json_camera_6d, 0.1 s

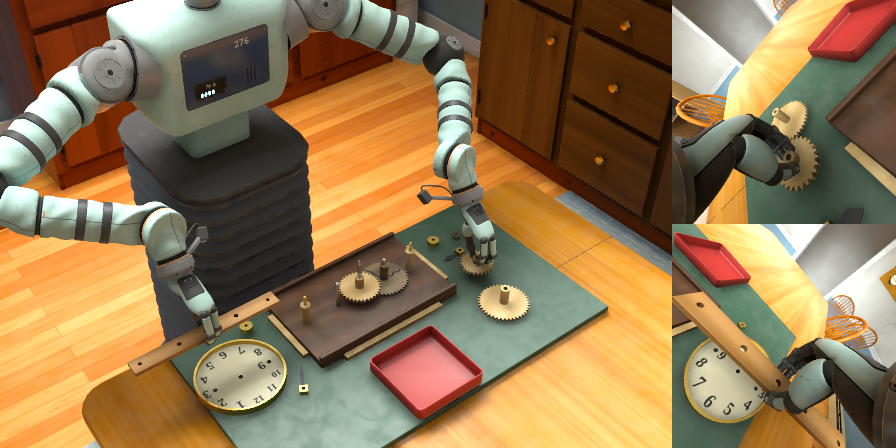R -229 186 1562, 3 77 63, 58 50 -64, 27, tips 13 20 104, 18 59 105, 4 59 105. L 285 67 1800, 3 77 63, -58 -51 64, 11, tips 12 -28 104, 20 -52 105, 5 -51 105. Base. Camera 1264, -3 -77 -63
{"right": {"position": [-0.229, 0.186, 1.562], "rotation": [0.816, -0.384, 0.431, 0.577, 0.504, -0.643], "gripper": 0.027, "thumb": [0.013, 0.020, 0.104], "index": [0.018, 0.059, 0.105], "middle": [0.004, 0.059, 0.105]}, "left": {"position": [0.285, 0.067, 1.800], "rotation": [-0.817, 0.384, -0.430, -0.575, -0.506, 0.642], "gripper": 0.011, "thumb": [0.012, -0.028, 0.104], "index": [0.020, -0.052, 0.105], "middle": [0.005, -0.051, 0.105]}, "base": [0.000, 0.000, 0.000]}

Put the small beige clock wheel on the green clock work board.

{"right": {"position": [-0.228, 0.186, 1.562], "rotation": [0.816, -0.384, 0.432, 0.577, 0.504, -0.643], "gripper": 0.012, "thumb": [0.014, 0.038, 0.099], "index": [0.017, 0.047, 0.102], "middle": [0.004, 0.054, 0.103]}, "left": {"position": [0.285, 0.067, 1.800], "rotation": [-0.818, 0.383, -0.430, -0.575, -0.506, 0.643], "gripper": 0.000, "thumb": [0.013, -0.034, 0.103], "index": [0.019, -0.048, 0.104], "middle": [0.005, -0.047, 0.103]}, "base": [0.000, 0.000, 0.000]}
